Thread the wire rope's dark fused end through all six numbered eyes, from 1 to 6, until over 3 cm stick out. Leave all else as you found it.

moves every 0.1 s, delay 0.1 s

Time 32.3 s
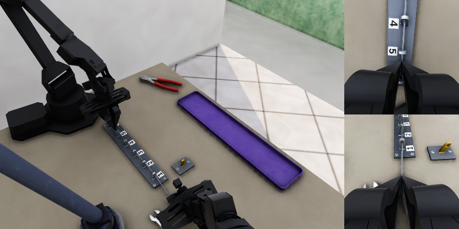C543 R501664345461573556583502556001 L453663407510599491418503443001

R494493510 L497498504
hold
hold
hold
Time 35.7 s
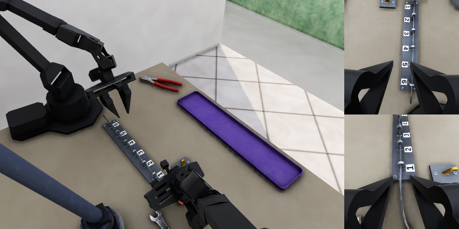C543 R494663355462576552582502556030 L462649406527591468418504443030

R504468499503500501500 L524484496487500492500
R509454492 L533479495482500488500
R515444485 L537476495480499486500
R521445477504500500500 L534477496482498488500
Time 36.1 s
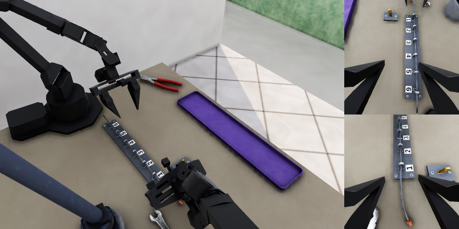C543 R495658353462577552583503556063 L468646405533584456417504445064

R524450473 L528480497485497490500
R522457474 L520485498490498493500
R518465478
R511474486 L508492499497499498500
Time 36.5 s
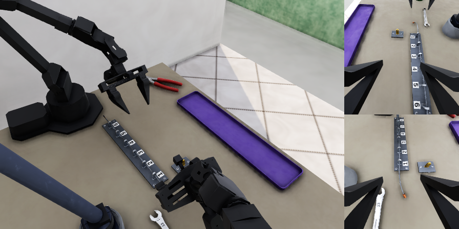C543 R502646345462576553583502556066 L475642404541573445418504444066

hold
R502486497
hold
hold
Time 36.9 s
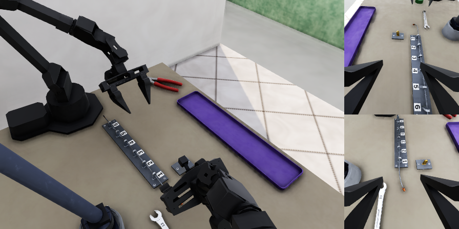C543 R504643343462576553582502557066 L475642404541572445418503443066

hold
hold
hold
hold
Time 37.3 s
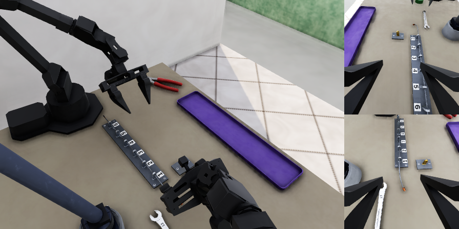C543 R504643343462576552582502557066 L475642404541572445418503443066

hold
hold
hold
hold
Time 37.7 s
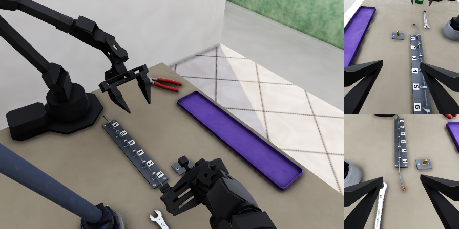C543 R504643343462576552582502557066 L475642404541572445418503443066

done
